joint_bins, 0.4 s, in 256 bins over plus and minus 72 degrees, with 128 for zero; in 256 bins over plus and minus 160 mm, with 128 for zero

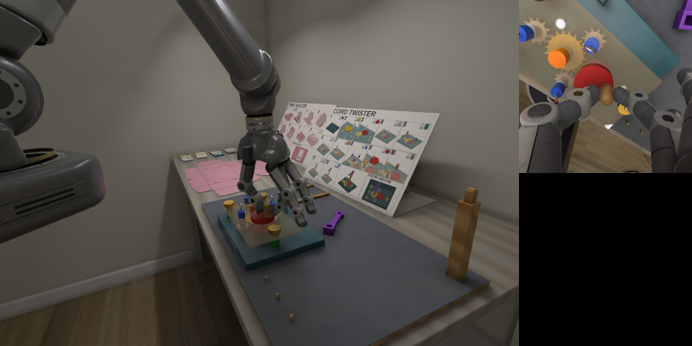R joints 2 33 -38 126 27 38 12, 406 -250 108, -1 -1 -100, 3 -100 1, 13, tips 0 -18 176, 30 95 176, 0 18 178, -30 97 176. Torso joints 804. Base. Camera -63 -547 374, 79 52 -32, 53 -85 -8

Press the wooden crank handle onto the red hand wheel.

127 129 128 126 128 129 129 0 128 131 127 128 128 128 128 123 126 128 128 128 128 128 128 128
